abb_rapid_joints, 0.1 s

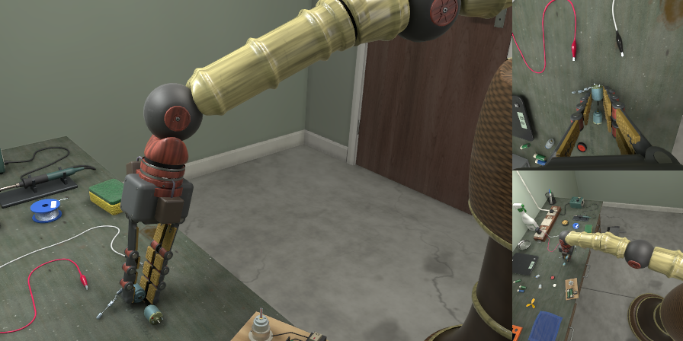R joints 74 84 6 23 7 50 -113, 317 -875 806, 17 -23 -96, -56 78 -28, 23. Torso joints 299. Camera 959 -738 1306, -90 6 -43, 6 100 1
MoveAbsJ [73.5,84.5,6.1,23.3,7.1,50.5,-113.2], vmax, fine, tool0;
g_MoveTo 22.6;
Set_torso [299.2];

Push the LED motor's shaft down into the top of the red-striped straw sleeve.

MoveAbsJ [73.5,84.0,6.5,23.7,7.0,50.0,-113.2], vmax, fine, tool0;
g_MoveTo 14.9;
